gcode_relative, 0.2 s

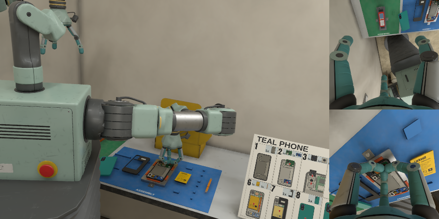R 429 -421 24, 0 1 -100, -100 -5 0, 1, tips 0 -9 132, 8 5 133, -7 4 133. L 466 46 494, 0 0 -100, 0 -100 0, 142, tips 0 82 147, 71 -41 147, -71 -41 147. Base. Camera -669 -278 666, 94 -9 -33, -7 -100 7

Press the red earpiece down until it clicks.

T1 G91 G1 X-0.2 Y0.3 Z-3.1 A0.0 B0.0 C0.0 S0.0
T1 M100 (thumb) 0.0 1.1 0.0
T1 M100 (index) -2.0 -1.6 -0.8
T1 M100 (middle) 1.9 -0.7 -1.2
